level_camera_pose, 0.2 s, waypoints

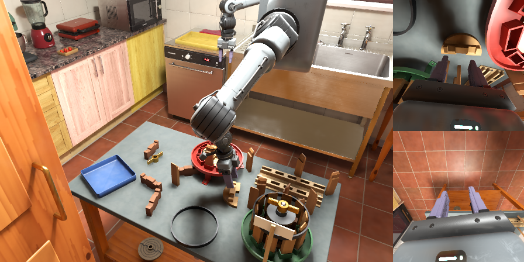R 168 630 1602, 0 100 0, 95 0 -32, 48. L 144 838 847, 26 96 -9, 37 -1 93, 49. Base. Camera 1731, 0 58 82, 100 0 0
R542657650500600500595500468048 L536709462526596491537499593049 B500500500

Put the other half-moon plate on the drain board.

R542657650500600499595500468048 L538713462539591490524500597049
